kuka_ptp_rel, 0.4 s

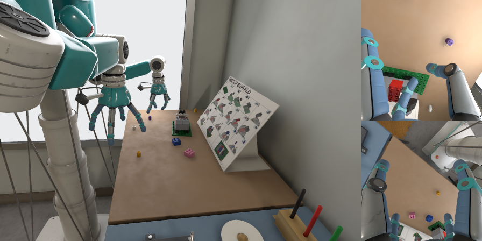R joints 46 53 -71 134 59 -89 -3, 272 -201 204, 0 1 -100, 0 100 1, 126, tips 0 -73 123, 72 0 123, 0 72 123, -72 0 123. L joints 7 -3 -5 103 -5 -107 -25, 373 233 102, 4 3 -100, -86 52 -2, 25, tips 0 19 123, 92 0 112, 0 -19 123, -96 0 108. Torso joints 617. Base. Camera 410 -724 478, 7 90 -42, 100 -5 6

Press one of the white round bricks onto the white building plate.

L: PTP_REL {A1 -11.16, A2 1.11, A3 -11.14, A4 9.46, A5 0.62, A6 -0.48, A7 -6.91}
L: GRIP(25.3)
